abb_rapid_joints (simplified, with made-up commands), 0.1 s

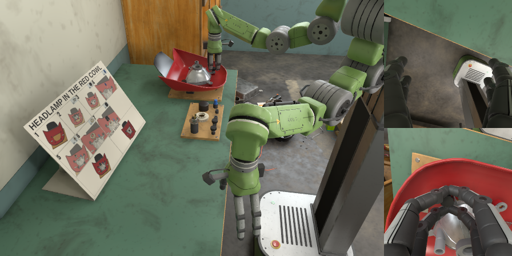R joints 22 3 49 54 130 135 4, 518 -370 59, 0 0 -100, -25 97 0, 0, tips 18 -2 145, 18 6 146, -18 5 145, -18 -3 145. L joints 48 -18 84 44 56 -142 119, 362 507 125, 0 0 -100, 36 -93 0, 126, tips 18 74 147, 18 -74 147, -18 -74 147, -18 74 147. Torso joints 777. Base. Camera 386 979 730, 14 -78 -61, -99 -17 -2
T_ROB_R: MoveAbsJ [21.7,3.2,48.8,54.5,129.8,134.7,3.6], v10, fine, tool0;
T_ROB_R: g_MoveTo 0.0;
T_ROB_R: Set_thumb [18.4,-2.4,144.7];
T_ROB_R: Set_index [18.4,5.8,146.0];
T_ROB_R: Set_middle [-18.4,5.3,145.2];
T_ROB_R: Set_ring [-18.4,-3.1,145.5];
T_ROB_L: MoveAbsJ [47.9,-17.9,83.9,44.2,55.7,-142.1,118.6], v10, fine, tool0;
T_ROB_L: g_MoveTo 126.1;
T_ROB_L: Set_thumb [18.4,74.0,146.6];
T_ROB_L: Set_index [18.4,-74.1,146.5];
T_ROB_L: Set_middle [-18.4,-74.1,146.5];
T_ROB_L: Set_ring [-18.4,74.1,146.5];
Set_torso [777.4];
Set_base [0.0,0.0,0.0];

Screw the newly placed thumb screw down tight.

T_ROB_R: MoveAbsJ [21.8,4.6,44.4,59.0,128.0,137.7,30.4], v200, fine, tool0;
T_ROB_R: Set_thumb [18.4,37.9,108.3];
T_ROB_R: Set_index [18.4,-47.5,85.2];
T_ROB_R: Set_middle [-18.4,-46.5,86.7];
T_ROB_R: Set_ring [-18.4,48.7,85.8];
T_ROB_L: MoveAbsJ [47.9,-18.0,84.0,44.3,55.8,-142.2,118.6], v10, fine, tool0;
Set_base [0.0,0.1,0.0];
